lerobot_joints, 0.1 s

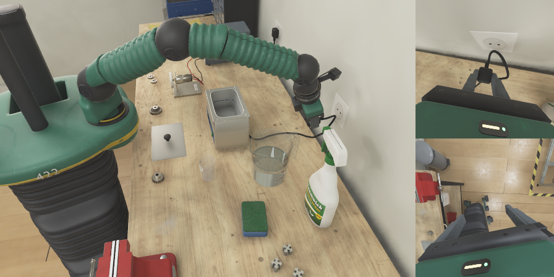R joints -1 -1 -3 105 0 76 -2, 401 -204 309, 0 0 -100, 0 -100 0, 110. L joints 42 54 -26 64 -5 51 18, 323 774 136, -21 43 -88, 91 -25 -34, 35. Torso joints 702. Base. Camera 908 203 753, -70 26 -66, 40 91 -6
{"right_j1.pos": -0.9, "right_j2.pos": -1.0, "right_j3.pos": -2.5, "right_j4.pos": 105.2, "right_j5.pos": 0.0, "right_j6.pos": 75.8, "right_j7.pos": -1.6, "right_grip.pos": 100, "left_j1.pos": 42.0, "left_j2.pos": 54.1, "left_j3.pos": -26.4, "left_j4.pos": 63.6, "left_j5.pos": -4.7, "left_j6.pos": 50.7, "left_j7.pos": 18.0, "left_grip.pos": 32, "t1.pos": 701.8, "forward.pos": 0.0, "left.pos": 0.0, "turn_left.pos": 0.0}

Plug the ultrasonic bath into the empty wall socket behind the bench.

{"right_j1.pos": -0.9, "right_j2.pos": -1.0, "right_j3.pos": -2.5, "right_j4.pos": 105.2, "right_j5.pos": 0.0, "right_j6.pos": 75.8, "right_j7.pos": -1.6, "right_grip.pos": 100, "left_j1.pos": 40.9, "left_j2.pos": 50.9, "left_j3.pos": -25.1, "left_j4.pos": 69.0, "left_j5.pos": -10.1, "left_j6.pos": 46.4, "left_j7.pos": 6.0, "left_grip.pos": 0, "t1.pos": 701.8, "forward.pos": 0.2, "left.pos": 0.2, "turn_left.pos": 0.0}
